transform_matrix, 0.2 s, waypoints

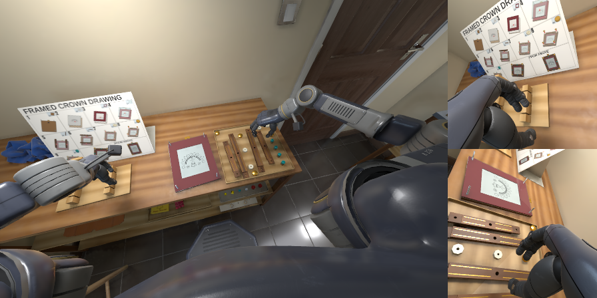R 468 -275 939, 0 0 -100, 42 91 0, 38, tips 15 20 125, 24 73 125, 6 73 126, -10 40 66, -21 40 59. L 372 309 1001, 0 0 -100, -87 -50 0, 35, tips 15 -22 124, 24 -71 125, 7 -72 125, -10 -40 66, -21 -39 60. Base. Head -13 57. Camera 100 -16 1468, 53 -12 -84, -22 -97 0
right matrix: -0.906 0.424 -0.003 0.468 0.424 0.906 0.002 -0.275 0.003 0.000 -1.000 0.939; gripper: 0.038; thumb: 0.015 0.020 0.125; index: 0.024 0.073 0.125; middle: 0.006 0.073 0.126; ring: -0.010 0.040 0.066; little: -0.021 0.040 0.059
left matrix: 0.501 -0.866 -0.001 0.372 -0.866 -0.501 0.000 0.309 -0.001 0.001 -1.000 1.001; gripper: 0.035; thumb: 0.015 -0.022 0.124; index: 0.024 -0.071 0.125; middle: 0.007 -0.072 0.125; ring: -0.010 -0.040 0.066; little: -0.021 -0.039 0.060
base: 0.000 0.000 0.000
head: -0.227 1.000

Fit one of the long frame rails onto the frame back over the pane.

right matrix: -0.958 0.285 -0.004 0.472 0.285 0.958 0.001 -0.272 0.004 0.000 -1.000 0.917; gripper: 0.037; thumb: 0.015 0.020 0.124; middle: 0.006 0.073 0.125; little: -0.021 0.040 0.060
left matrix: 0.509 -0.861 -0.007 0.372 -0.861 -0.509 -0.005 0.309 0.001 0.009 -1.000 1.001; little: -0.021 -0.040 0.059
head: -0.225 0.999
